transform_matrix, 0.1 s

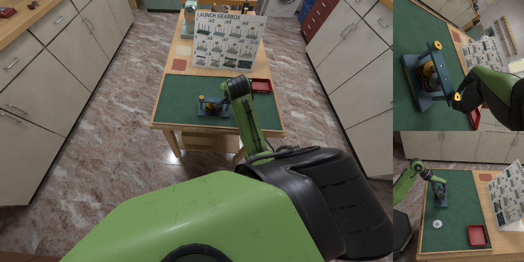R 484 -305 129, -1 -43 -90, 100 6 -4, 8, tips 16 31 124, 15 64 125, 7 44 65, -10 41 57. Base. Camera 110 -19 639, 43 -13 -89, -29 -96 0
matrix: -0.071 0.997 -0.009 0.484 0.899 0.060 -0.433 -0.305 -0.432 -0.039 -0.901 0.129; gripper: 0.008; thumb: 0.016 0.031 0.124; index: 0.015 0.064 0.125; middle: 0.007 0.044 0.065; ring: -0.010 0.041 0.057
base: 0.000 0.000 0.000

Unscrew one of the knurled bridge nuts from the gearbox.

matrix: -0.288 0.954 0.078 0.485 0.778 0.281 -0.562 -0.302 -0.558 -0.101 -0.823 0.129; gripper: 0.000; thumb: 0.015 0.034 0.123; index: 0.016 0.061 0.124; ring: -0.010 0.041 0.058
